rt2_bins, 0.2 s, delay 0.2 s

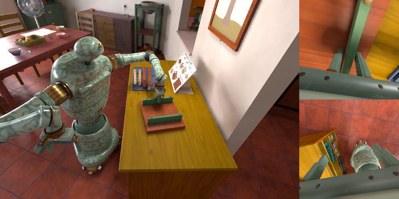R 387 -425 231, 0 0 -100, -86 -51 0, 110. L 529 275 78, -1 1 -100, -64 76 1, 30. Base. Camera 855 -600 851, -32 70 -64, 88 46 6

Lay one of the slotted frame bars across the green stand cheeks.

0 128 128 128 128 128 128 0 128 128 135 127 130 128 185 128 128 128
